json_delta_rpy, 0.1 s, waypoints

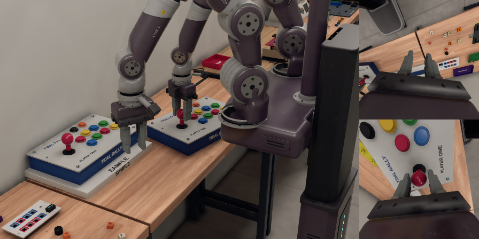R 401 -81 107, 0 0 -100, -94 33 -1, 45. L 269 393 249, 0 0 -100, 50 86 0, 32. Base. Camera -410 1328 893, 45 -77 -44, -87 -50 -1

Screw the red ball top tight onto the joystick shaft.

{"right": {"position": {"x": -0.1, "y": -0.1, "z": -0.6}, "rotation": {"roll": 0.0, "pitch": 0.1, "yaw": 39.8}}, "left": {"position": {"x": -0.2, "y": 0.2, "z": -0.1}, "rotation": {"roll": -0.2, "pitch": -0.2, "yaw": -0.3}}, "base": {"forward": 0.1, "left": -0.2, "turn_left": 0.0}}
